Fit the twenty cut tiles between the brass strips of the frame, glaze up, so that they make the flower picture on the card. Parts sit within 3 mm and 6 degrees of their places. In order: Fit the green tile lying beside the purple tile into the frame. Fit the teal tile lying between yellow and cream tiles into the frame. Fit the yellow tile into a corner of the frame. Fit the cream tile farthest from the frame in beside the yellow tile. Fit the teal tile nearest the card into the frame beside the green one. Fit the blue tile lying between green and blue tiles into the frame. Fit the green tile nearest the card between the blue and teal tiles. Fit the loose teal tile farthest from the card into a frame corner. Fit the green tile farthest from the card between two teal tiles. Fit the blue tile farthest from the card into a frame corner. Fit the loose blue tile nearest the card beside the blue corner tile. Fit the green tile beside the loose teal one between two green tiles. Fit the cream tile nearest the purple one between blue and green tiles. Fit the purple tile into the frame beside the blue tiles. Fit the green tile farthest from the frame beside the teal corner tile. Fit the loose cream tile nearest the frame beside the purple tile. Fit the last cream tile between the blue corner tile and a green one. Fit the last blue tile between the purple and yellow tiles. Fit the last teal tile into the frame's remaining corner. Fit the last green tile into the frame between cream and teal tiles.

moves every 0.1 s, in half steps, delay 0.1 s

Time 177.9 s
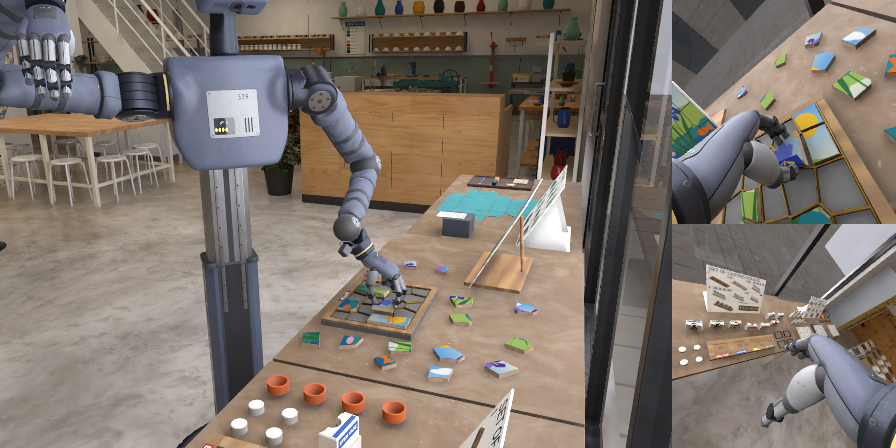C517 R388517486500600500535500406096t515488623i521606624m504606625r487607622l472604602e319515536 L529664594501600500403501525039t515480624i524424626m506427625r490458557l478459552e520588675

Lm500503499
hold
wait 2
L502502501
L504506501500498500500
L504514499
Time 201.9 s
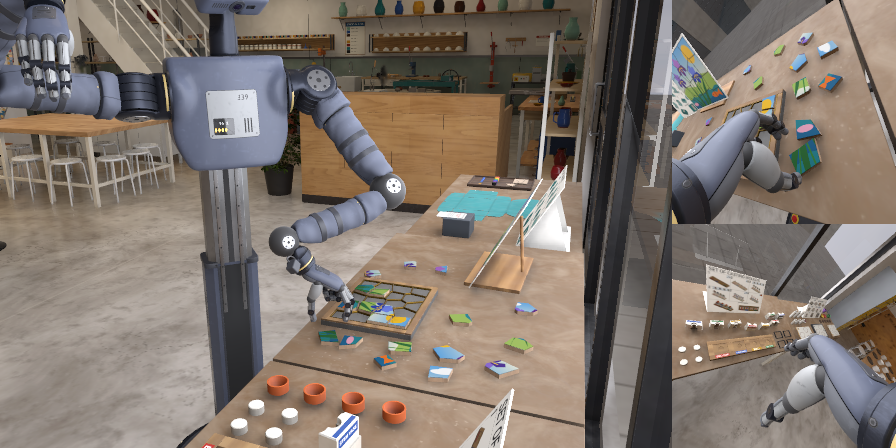C517 R388517486500600500535500406096t515488623i521606624m504606625r487607622l472604602e319515536 L494661568500600500400500492062t515492624i524414626m507415626r490459566l479461560e531591606

L525516556500524500500
L518514538500520500500e527482520
L509506505500514500500
L499494472
L489484441500494500500
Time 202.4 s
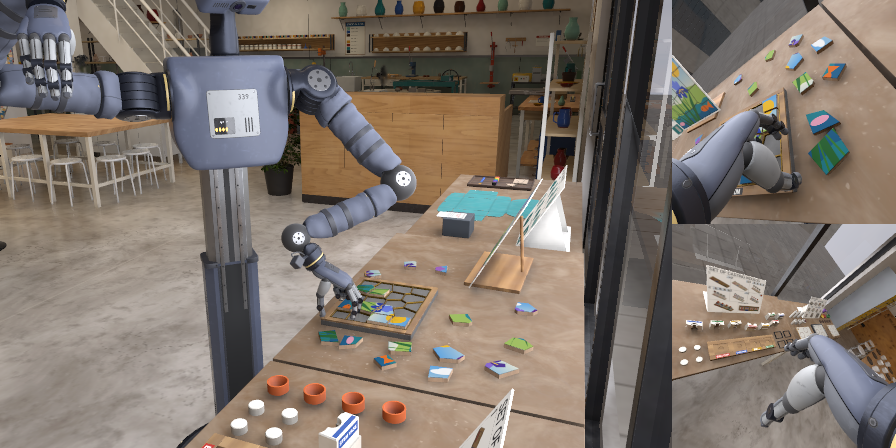C517 R388517486500600500535500406096t515488623i521606624m504606625r487607622l472604602e319515536 L498663576500600500401500511062t515492624i524414626m507415626r490459566l479461560e539587612

L483480424500486500500
L480488431500482500500
L482500451500480500500
L485518484500478500500e469516480
L488530510500478500500
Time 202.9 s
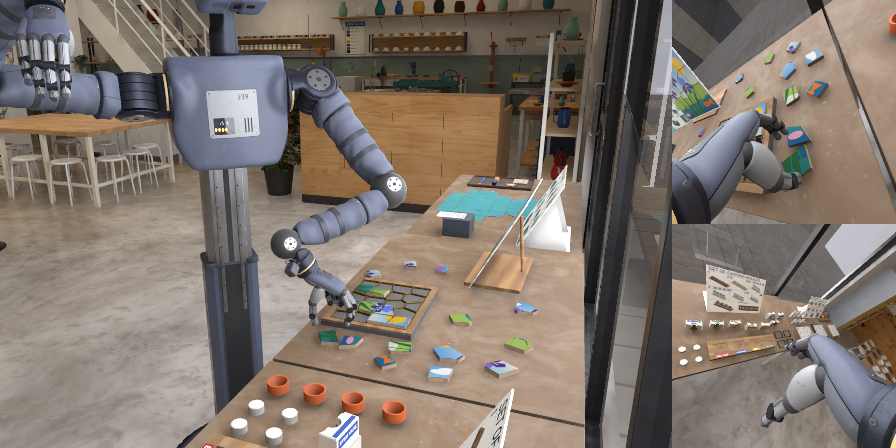C517 R388517486500600500535500406096t515488623i521606624m504606625r487607622l472604602e319515536 L493662561500600500400500494062t515492624i524414626m507415626r490459566l479461560e530591603

L491532518500484500500
L495524515500490500500
L497514508
L499504502
hold
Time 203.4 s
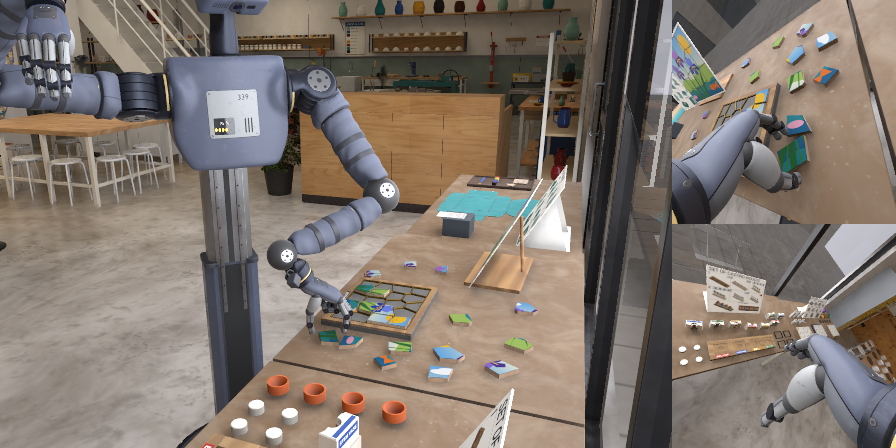C517 R388517486500600500535500406096t515488623i521606624m504606625r487607622l472604602e319515536 L492668564500600500401500485062t515492624i524414626m507415626r490459566l479461560e527594604

hold
L500514500
L500528500
L499526502
L499520502
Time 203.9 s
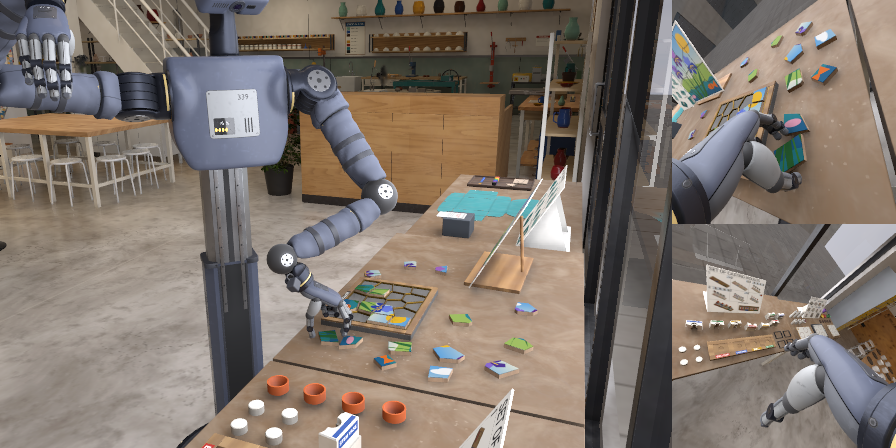C517 R387517486500600500535500406096t515488623i521606624m504606625r487607622l472604602e319515536 L492670564501600499401501485062t515492624i523414625m507415626r490459566l479461560e526594604

hold
hold
hold
hold
Li501501501
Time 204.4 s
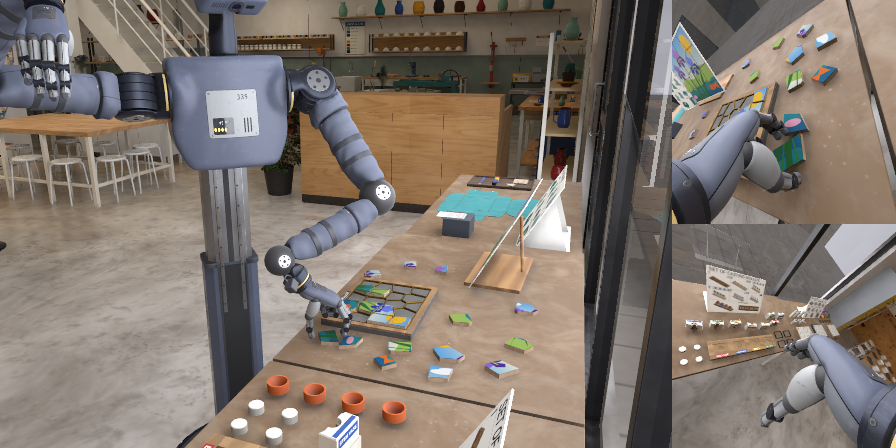C517 R387517486500600500535500406096t515488623i521606624m504606625r487607622l472604602e319515536 L492670564503600499401503485063t515492624i523414625m507415626r490459566l479461560e525595604

L503516503
L503510503
L504500501
L502482501
L502462501i500501500e520484497
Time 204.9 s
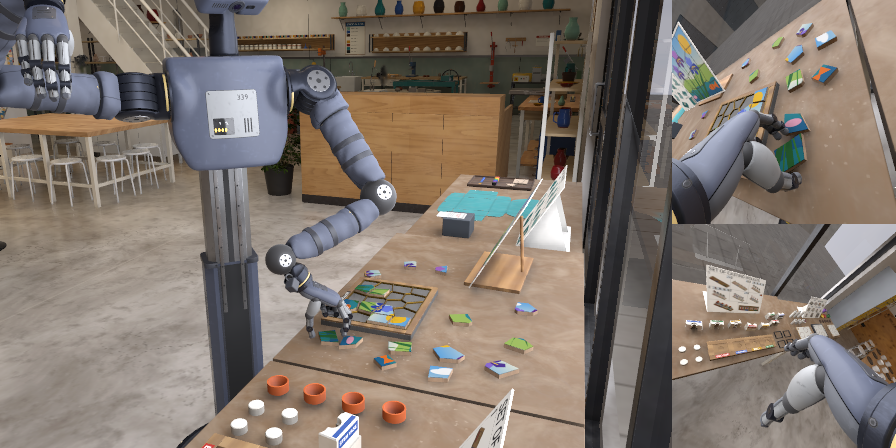C517 R388517486500600500535500406096t515488623i521606624m504606625r487607622l472604602e319515536 L492669564501600500401501485062t515492624i524415626m507415626r490459566l479461560e526595605

L500456500i499500500
L499464502
L499480502
hold
hold
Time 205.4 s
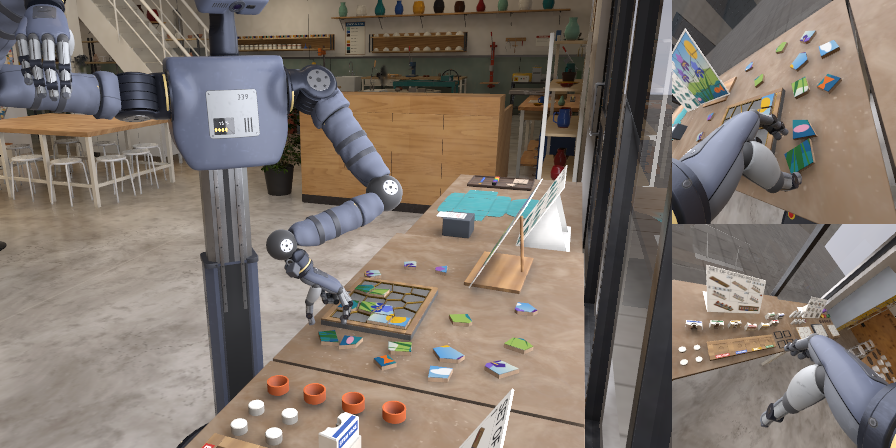C517 R388517486500600500535500406096t515488623i521606624m504606625r487607622l472604602e319515536 L492661565500600500401500485062t515492624i523415626m507415626r490459566l479461560e529592604

hold
L500500500
hold
hold
L503492499500510500500t500502500i500498500m500498500
L507486498500524500500
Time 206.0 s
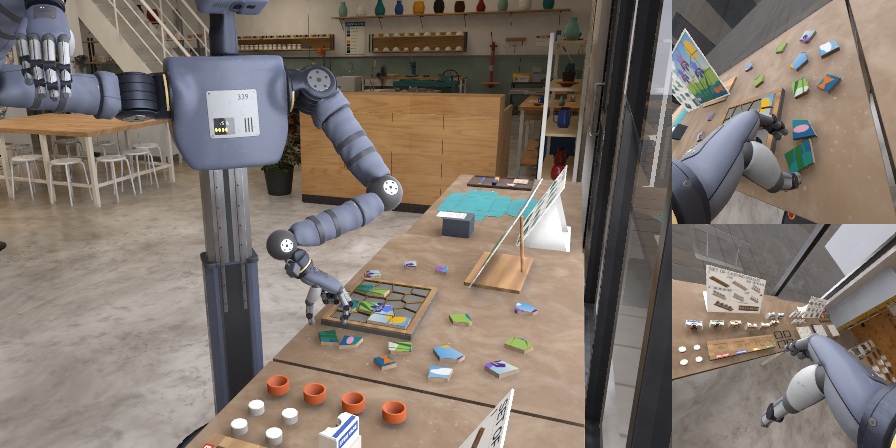C517 R388517486500600500535500406096t515488623i521606624m504606625r487607622l472604602e319515536 L492661565500600500401500485062t515492624i523415626m507415626r490459566l479461560e529592604

L512484496500538500500
L515486495500552500500
L515486495500560500500e547458498
L517486493500566500500e551450499
L520490492500568500500e551448506
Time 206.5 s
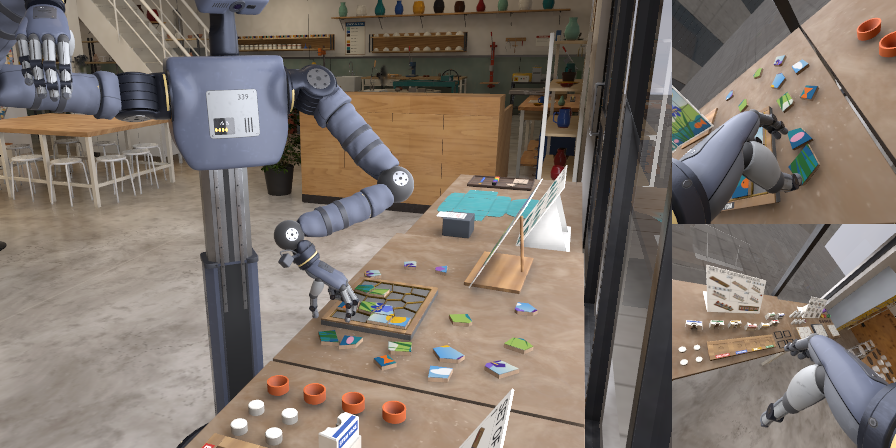C517 R388517486500600500535500406096t515488623i521606624m504606625r487607622l472604602e319515536 L495657563500600500405500530066t515494624i523413626m507413626r490459566l479461560e540582604

L519494494500566500500e549448511
L517498493499566502500e548448515
L517504493499568502500e544450520
L517514493500568500500e539454521
L520520492500566500500e532456518
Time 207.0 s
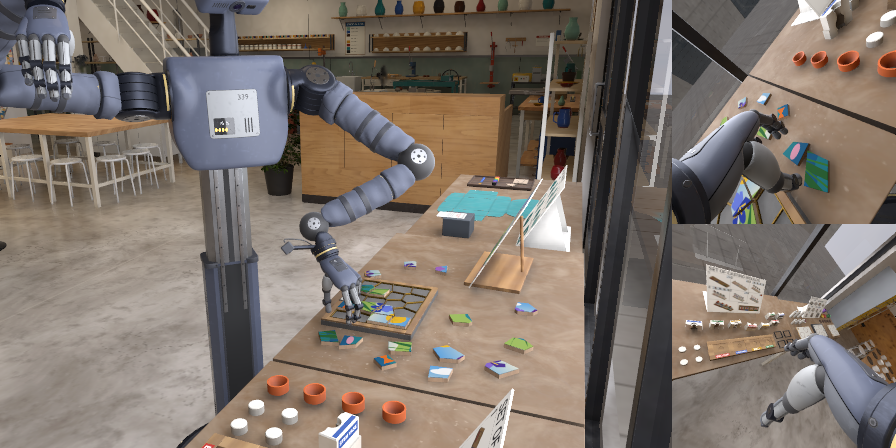C517 R388517486500600500535500406096t515488623i521606624m504606625r487607622l472604602e319515536 L500657561500600500442500581066t515494624i523413626m507413626r490459566l479461560e552569608

L520528492499562502500e524462515
L517534493499560502500e517472511
L515534495499552502500e511482506
L512528496499542502500e506488502
L510522497500528500500
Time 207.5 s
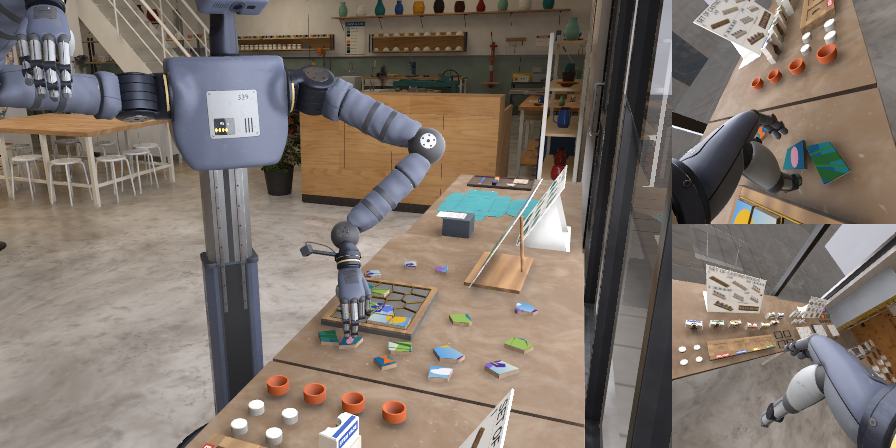C517 R388517486500600500535500406096t515488623i521606624m504606625r487607622l472604602e319515536 L504665559500600500493500600066t515494624i523413626m507413626r490459566l479461560e557562610

L504516499500518500500
L501508498
hold
hold
hold
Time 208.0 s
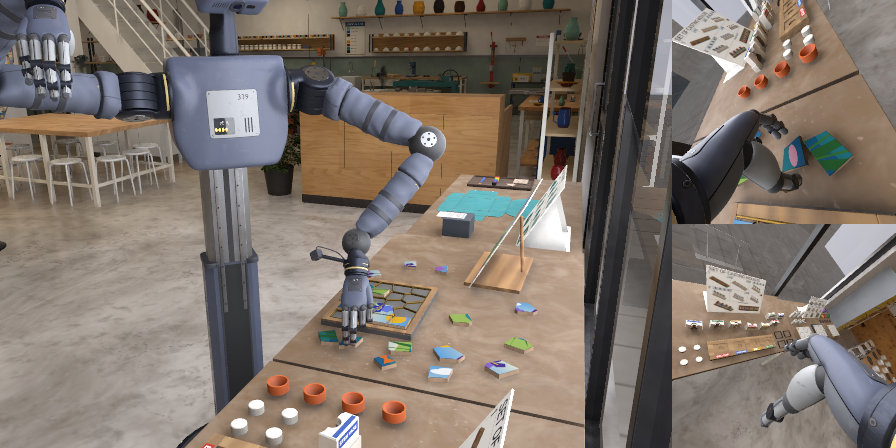C517 R388517486500600500535500406096t515488623i521606624m504606625r487607622l472604602e319515536 L505668559500600500505500600066t515494624i523413626m507413626r490459566l479461560e557562610

L500514500
L500526500
L500524500
L500514500
hold
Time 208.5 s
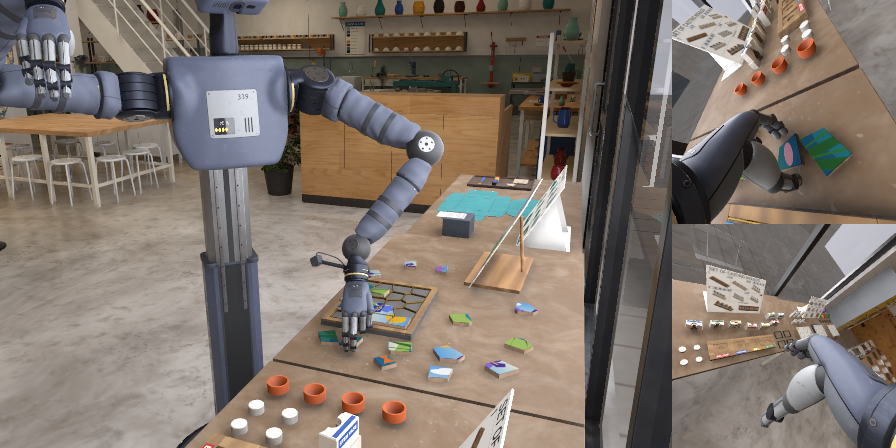C517 R388517486500600500535500406096t515488623i521606624m504606625r487607622l472604602e319515536 L506672559500600500504500600066t515494624i523413626m507413626r490459566l479461560e555565610

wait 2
Lt500491500i500506500m500508500
Lt500487500i500510500m500512500
Lt500488500i500510500m500512500
Lt500490500i500511500m500506500
Lt500498500i500506500m500506500
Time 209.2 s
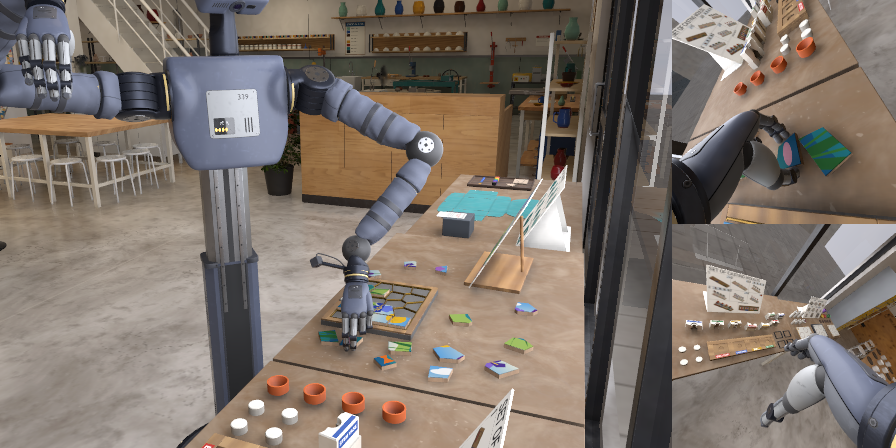C517 R388517486500600500535500406096t515488623i521606624m504606625r487607622l472604602e319515536 L506672559500600500504500600045t515483624i523422626m506424626r490459566l479461560e555565610

Lt500501499i500502499m500502499
Lt501495499i500503499m500503499r500500498l500500498
Lt501492499m500501499r500500497
Lt501491499i500504499m500502499l501500497
Lm500503499r500500497
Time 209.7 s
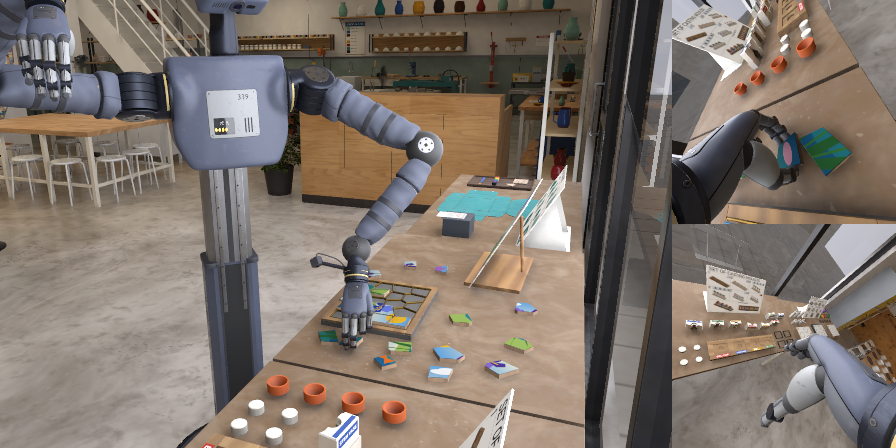C517 R388517486500600500535500406096t515488623i521606624m504606625r487607622l472604602e319515536 L506672559500600500504500600040t515481624i524425626m507427625r490459563l479461558e555565610

Lr500500497l501500498
Lr500500497l500500498
Lr500500497l500500498
L499490502
L502470507r499499498l500499498
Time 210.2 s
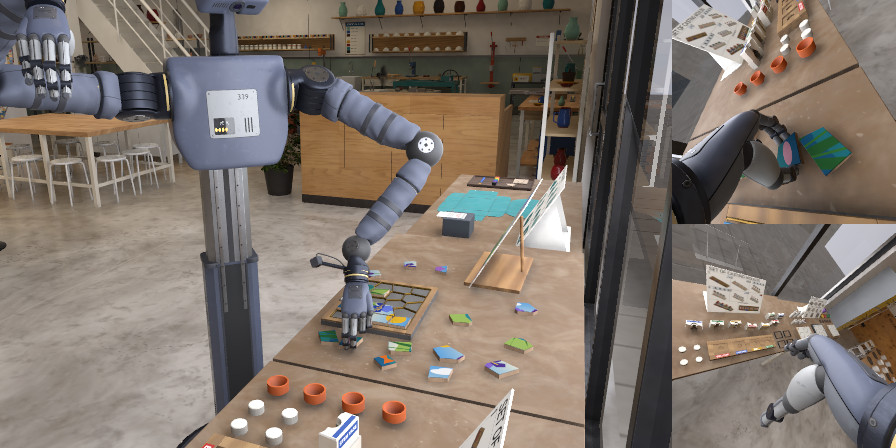C517 R388517486500600500535500406096t515488623i521606624m504606625r487607622l472604602e319515536 L505672559500600500504500600040t515481624i524425625m507427625r491460559l479460554e555565610

L505452527500502500500
L511442557500504500500e531462567
L518444585500504500500r500498499l500499499e533458591
L522454606500504500500e526458605
L523466614500506500500e516458614
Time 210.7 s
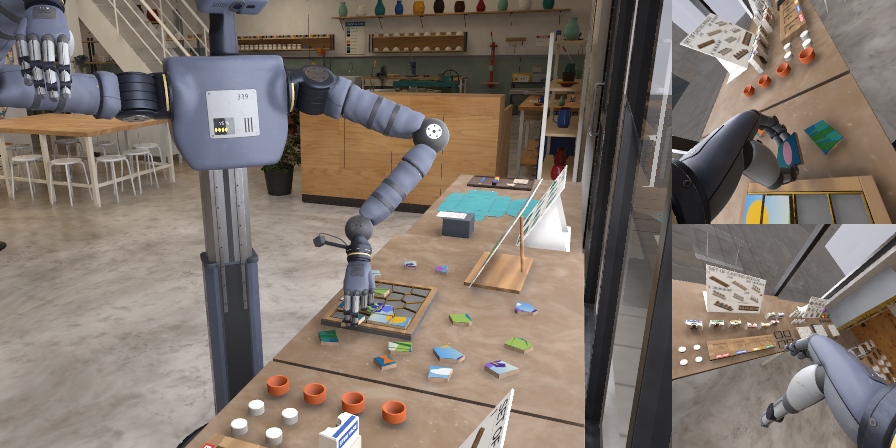C517 R388517486500600500535500406096t515488623i521606624m504606625r487607622l472604602e319515536 L508659573500600500507500600040t515481624i524425625m507427625r490458557l478459552e563554628

L523474619500506500500e508454607
L523484621500506500500
L523494619499506502500
L524502621501506503500
L524510621502506501500
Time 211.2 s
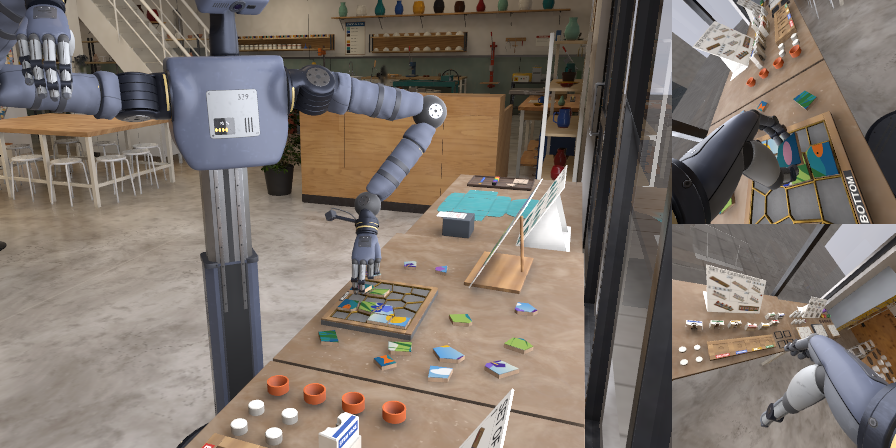C517 R388517486500600500535500406096t515488623i521606624m504606625r487607622l472604602e319515536 L515654605500600499512501599040t515481624i524425625m507427625r490457557l478459552e563542653

L523518619500506500500
L523524614500506500500
L520526603500506500500
L516526585500506500500
L512526562
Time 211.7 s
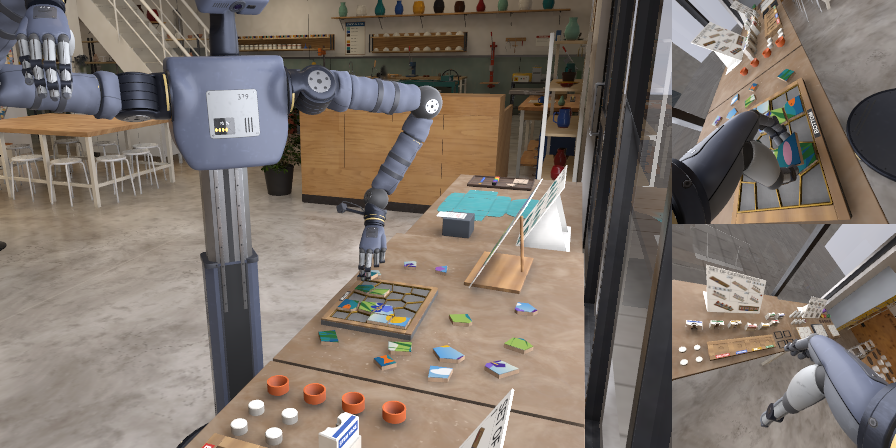C517 R388517486500600500535500406096t515488623i521606624m504606625r487607622l472604602e319515536 L520659633500600499517501599040t515481624i524425625m507427625r490457557l478459552e562540657

L508524537
L502516518
L502508507
hold
hold
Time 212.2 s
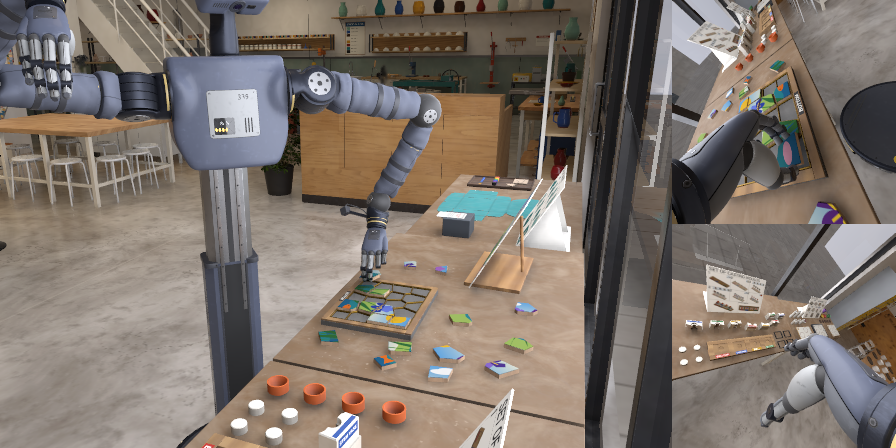C517 R388517486500600500535500406096t515488623i521606624m504606625r487607622l472604602e319515536 L522664643500600500518500598040t515481624i524425625m507427625r490457557l478459552e561545656

hold
hold
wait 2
L499502502496500501500e497504508
L497506503490500503500e495512509
L498510506489502502500
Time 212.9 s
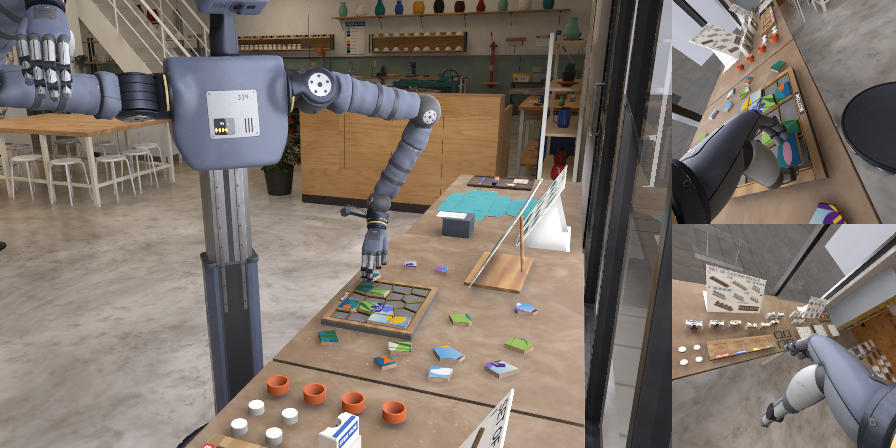C517 R388517486500600500535500406096t515488623i521606624m504606625r487607622l472604602e319515536 L521664643499600496518504598040t515481624i524425625m507427625r490457557l478459552e561547657

L501512503487500502500
L499510502
L499506502497500501500
hold
L500502500
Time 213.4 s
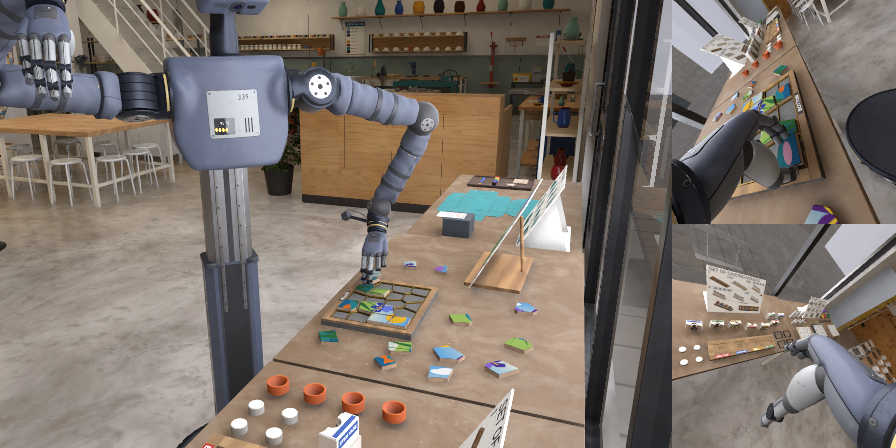C517 R388517486500600500535500406096t515488623i521606624m504606625r487607622l472604602e319515536 L522667643498599490518510598040t515481624i524425625m507427625r490457557l478459552e560551656

hold
L500500500
Lt501494499i499504500m500502500
Lt500498500i500501500m500501500
Lt500501500i500499500m500499500
Lt500502500i500498500m500498500
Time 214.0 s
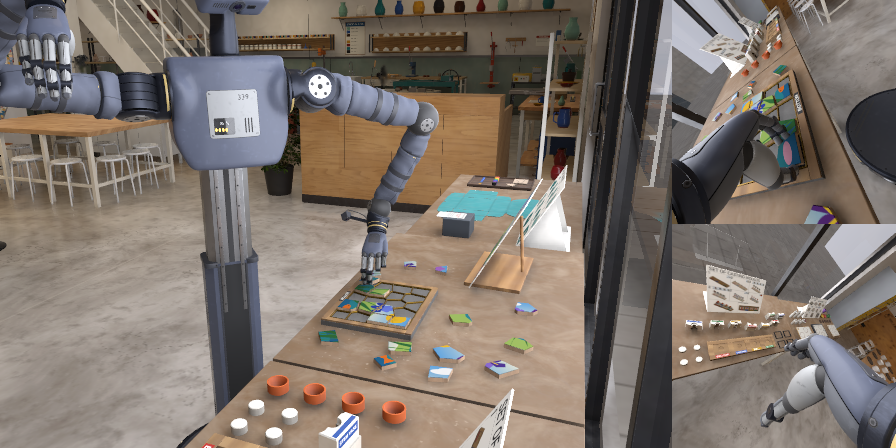C517 R388517486500600500535500406096t515488623i521606624m504606625r487607622l472604602e319515536 L522667643498600490518510598041t515482624i524425625m507427625r490457557l478459552e560551656

Lt500503500i500497500m500496500
Lt500503500
Lm500497500
Lm500497500r500502504l501502503
Lr500501504
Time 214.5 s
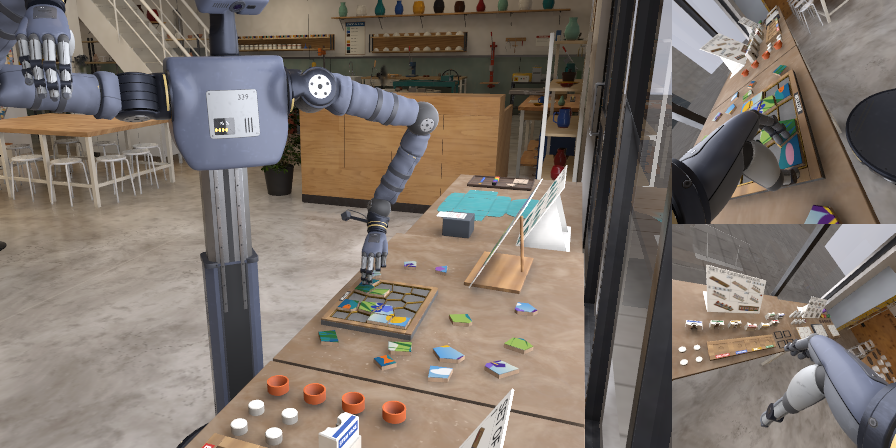C517 R388517486500600500535500406096t515488623i521606624m504606625r487607622l472604602e319515536 L522667643498600490518510598048t515485624i524422625m507423625r490457557l478459552e560551656

Lr500500504l501502504
Lr500500504l500502503
Lr500500502l500500502
Lr500500502l500500502
L500498500503500499500r500500502
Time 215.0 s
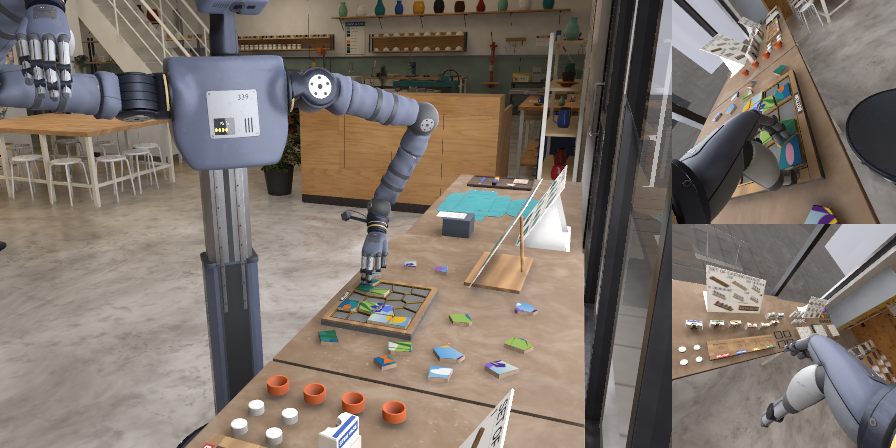C517 R388517486500600500535500406096t515488623i521606624m504606625r487607622l472604602e319515536 L522667643498600490518510598049t515485624i524422625m507421625r490459563l479462557e560551656

L501492498511500498500l500500502
L500484500518500496500r500501501
L502486511514500497500r500501501
L504492525
L505500534
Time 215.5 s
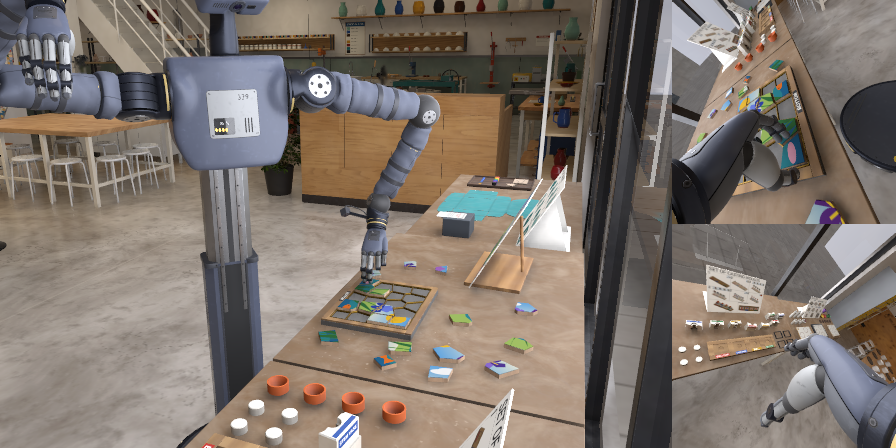C517 R388517486500600500535500406096t515488623i521606624m504606625r487607622l472604602e319515536 L522664645501600500519500598049t515485624i524421625m507421625r490459566l478461559e561545658

L507506532
L503510520
L502512507
L500508500
hold
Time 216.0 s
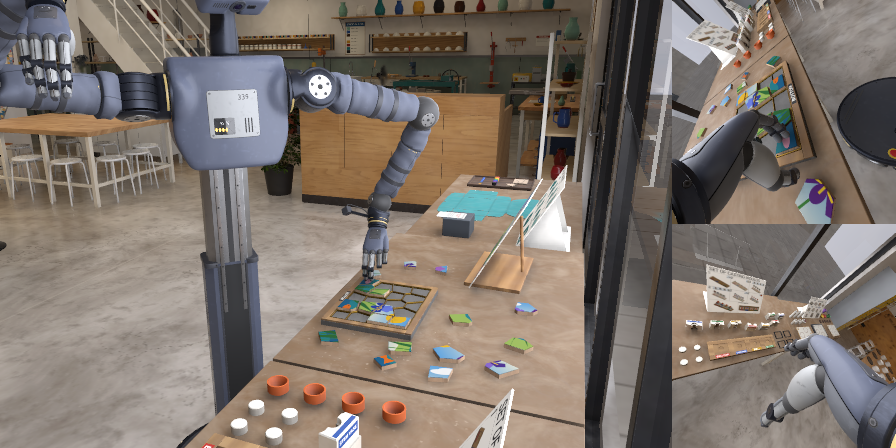C517 R388517486500600500535500406096t515488623i521606624m504606625r487607622l472604602e319515536 L523666651500600500519500598049t515485624i524421625m507421625r490460566l478461560e560547658

L500502500i500499500
Lm499500500
L500498500t500504500i500494500m499496500
L500480500t500507500i500490500m499491500
L499458496500502500500i500493500m500493500
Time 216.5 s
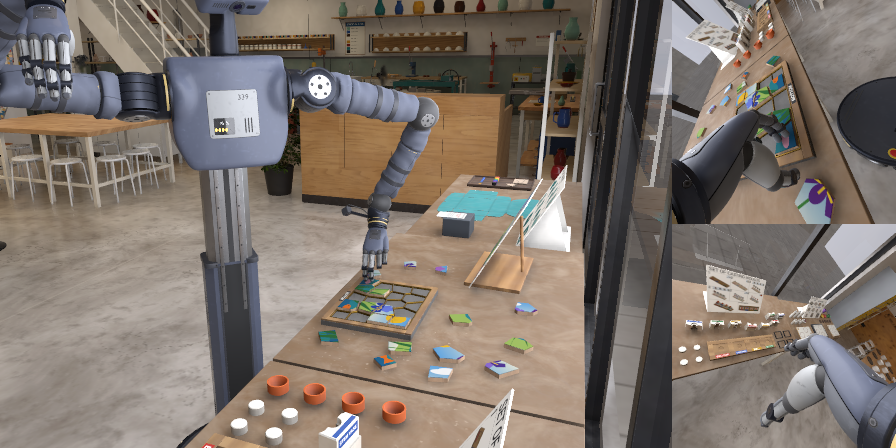C517 R388517486500600500535500406096t515488623i521606624m504606625r487607622l472604602e319515536 L523665650500600500519500598057t515489624i524416625m506417625r490460566l478461560e560546658

L499430485500508500500i500498500
L496412471500514500500m501500500
L495418449500524500500
L492436429499534502500
L486456414499538502500
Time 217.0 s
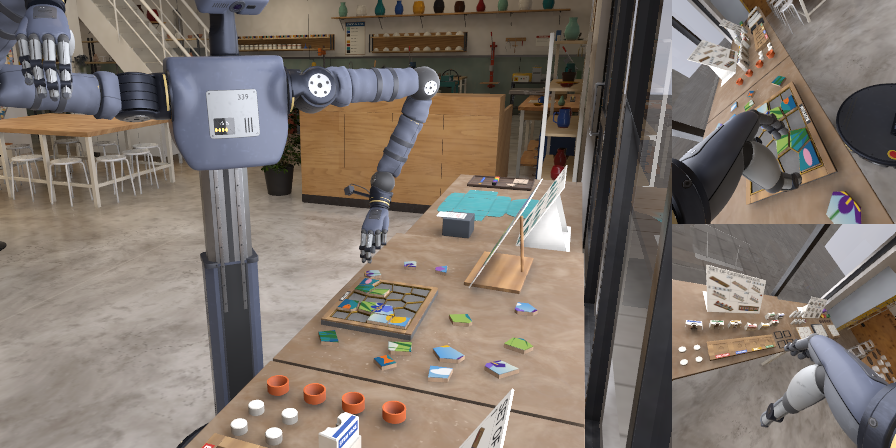C517 R388517486500600500535500406096t515488623i521606624m504606625r487607622l472604602e319515536 L522645640501600500536500593064t515492624i524414625m507414625r490460566l478461560e560523664

L481470406499540502500
L474482399500538500500
L469490402500534500500
L467498420499528502500
L472502441499520502500
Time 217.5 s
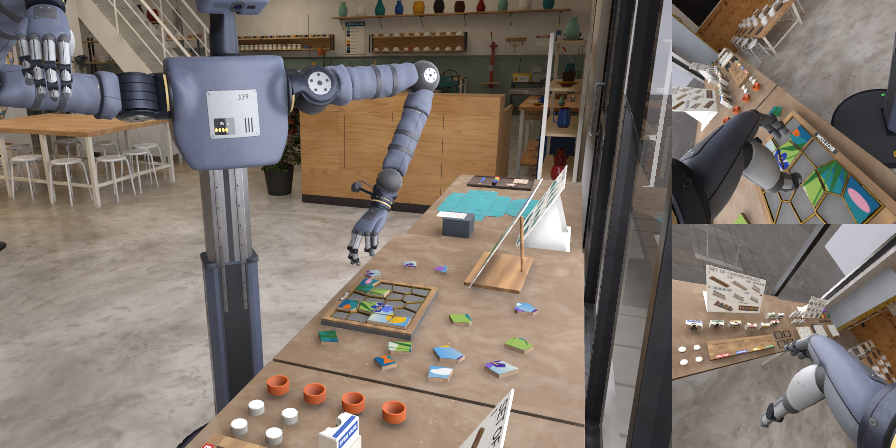C517 R388517486500600500535500406096t515488623i521606624m504606625r487607622l472604602e319515536 L515641615500600500564500577064t515492624i524414625m507414625r490460566l478461560e561525662

L474504448499516502500
L470510436500522500500
L463518419500530500500e514568450
L458524409500534500500e513576424
L458528404500538500500
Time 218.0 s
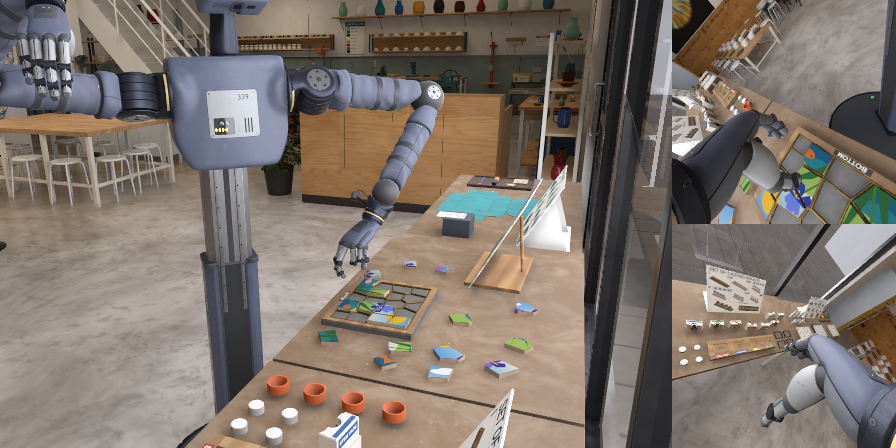C517 R388517486500600500535500406096t515488623i521606624m504606625r487607622l472604602e319515536 L506644596500600500581500559064t515492624i524414625m507414625r490460566l478461560e564540651

L458534409500540500500
L460536411500540500500
L460542416498538499500
L463550421498536499500
L469556433500530500500
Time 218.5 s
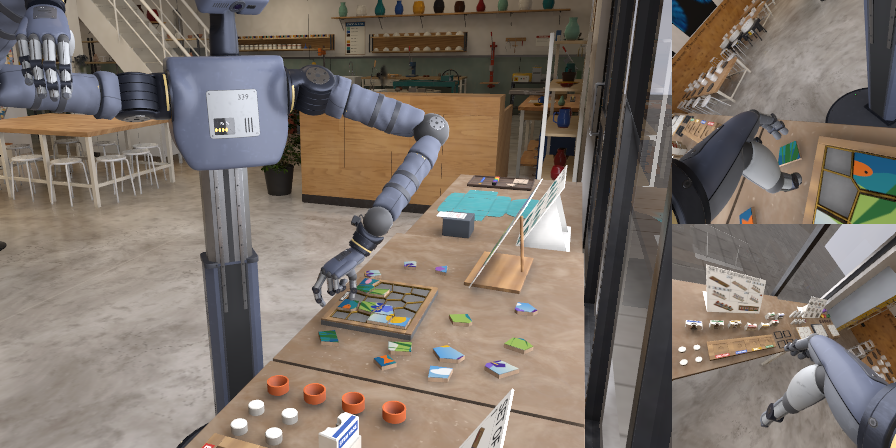C517 R388517486500600500535500406096t515488623i521606624m504606625r487607622l472604602e319515536 L496656572500600500597500526064t515492624i524414625m507414625r490460566l478461560e560560623

L476558449500522500500
L487552472500512500500
L496538488498506499500
L498522499
hold
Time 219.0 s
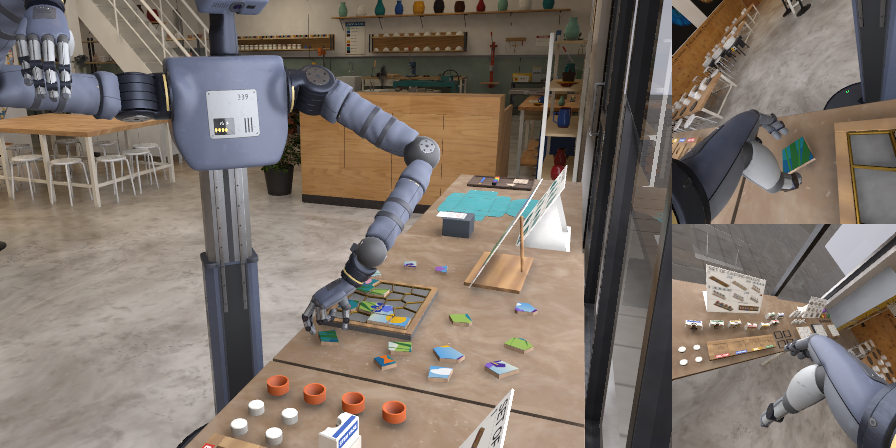C517 R388517486500600500535500406096t515488623i521606624m504606625r487607622l472604602e319515536 L492667564500600500599500514064t515492624i524414625m507414625r490460566l478461560e554569613

hold
hold
L500516500
L500528500
L499524502
